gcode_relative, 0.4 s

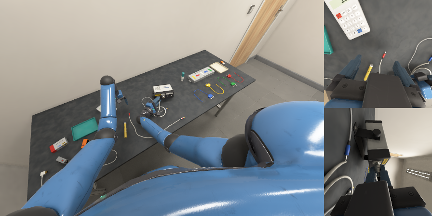R 654 -165 81, 64 -77 -2, 28 21 94, 17. L 654 133 122, 0 0 -100, 14 -99 0, 94. Camera 102 -22 771, 55 -17 -82, -30 -95 0

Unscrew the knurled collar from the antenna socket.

T1 G91 G1 X-0.6 Y-0.1 Z0.0 A0.3 B0.1 C-0.3 S27.8
T2 G91 G1 X-0.4 Y0.0 Z0.1
